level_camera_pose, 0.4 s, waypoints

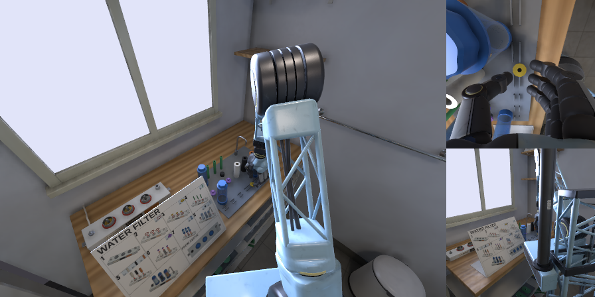R 181 742 626, -1 100 1, 67 1 -74, 31, tips 0 -28 176, 30 26 178, 0 26 178, -30 25 178. Base. Camera 1636, 0 64 77, 100 0 0
R545685406499600501567501426031t500500500i500500500m500500500r500500500 B500500500

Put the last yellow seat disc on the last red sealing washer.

R545694407499600501568501426031t500501500
